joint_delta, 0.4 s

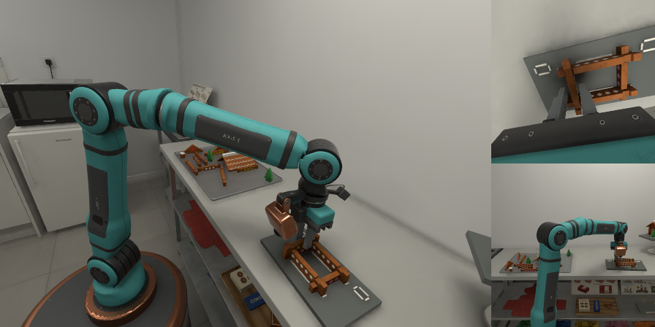R joints 67 6 95 0 79 138, 319 -603 58, 0 0 -100, -42 -91 0, 24. Camera -132 -738 473, 73 54 -42, 62 -79 5

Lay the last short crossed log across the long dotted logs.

R481485474499541381500
